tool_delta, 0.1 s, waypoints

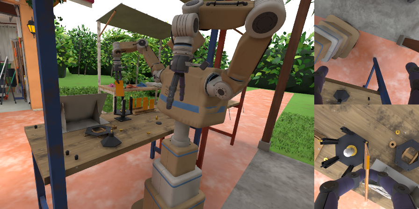R -318 151 1301, 12 99 -3, -25 0 -97, 0, tips 0 -7 145, 0 7 146. L 75 105 501, 0 100 0, -40 0 -92, 126, tips 0 75 146, 0 -74 147. Base. Camera 515, 2 24 97, 100 -9 0

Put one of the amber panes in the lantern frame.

R497500503497500501500t500523486i500466477 L500500500500501500500t500501500 B500500500
